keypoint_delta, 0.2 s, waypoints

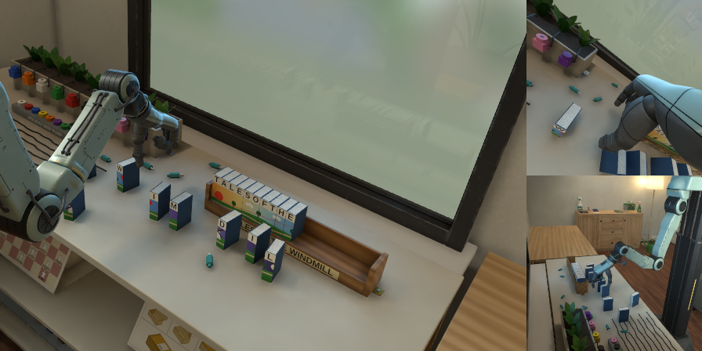R -204 697 1201, 1 100 1, 62 -1 79, 52, tips 19 7 149, 19 105 150, 8 53 89, -13 48 80. Base. Camera 1591, 6 52 85, 99 -12 0

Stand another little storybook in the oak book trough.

R456511518495500497500501504t500500500i500500500m500500500r500500499 B500500500
